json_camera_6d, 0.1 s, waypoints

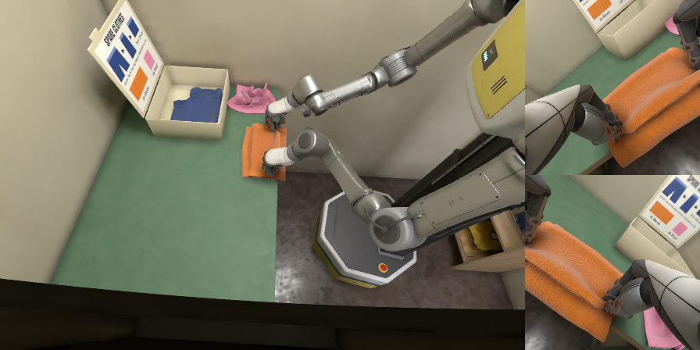R 53 -201 1093, -3 50 86, -100 -3 -2, 0, tips 17 42 135, 26 56 136, 6 55 136, -11 52 131. L 42 -24 989, -3 49 87, 99 11 -2, 0, tips 17 -41 135, 27 -54 136, 6 -55 136, -11 -51 132. Base. Camera 1654, 3 -50 -87
{"right": {"position": [0.053, -0.201, 1.093], "rotation": [-0.011, 0.863, -0.505, -0.999, -0.025, -0.021], "gripper": 0.000, "thumb": [0.017, 0.042, 0.135], "index": [0.026, 0.056, 0.136], "middle": [0.006, 0.055, 0.136], "ring": [-0.011, 0.052, 0.131]}, "left": {"position": [0.042, -0.024, 0.989], "rotation": [0.103, -0.863, 0.496, 0.994, 0.106, -0.021], "gripper": 0.000, "thumb": [0.017, -0.041, 0.135], "index": [0.027, -0.054, 0.136], "middle": [0.006, -0.055, 0.136], "ring": [-0.011, -0.051, 0.132]}, "base": [0.000, 0.000, 0.000]}

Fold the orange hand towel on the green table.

{"right": {"position": [0.048, -0.209, 1.081], "rotation": [-0.012, 0.865, -0.502, -0.999, -0.026, -0.021], "gripper": 0.000, "thumb": [0.022, 0.079, 0.118], "index": [0.020, 0.035, 0.127], "middle": [0.005, 0.044, 0.130], "ring": [-0.011, 0.051, 0.131]}, "left": {"position": [0.038, -0.031, 0.976], "rotation": [0.102, -0.861, 0.499, 0.994, 0.105, -0.022], "gripper": 0.000, "thumb": [0.022, -0.077, 0.119], "index": [0.020, -0.035, 0.127], "middle": [0.006, -0.043, 0.130], "ring": [-0.011, -0.052, 0.132]}, "base": [-0.001, 0.000, 0.000]}
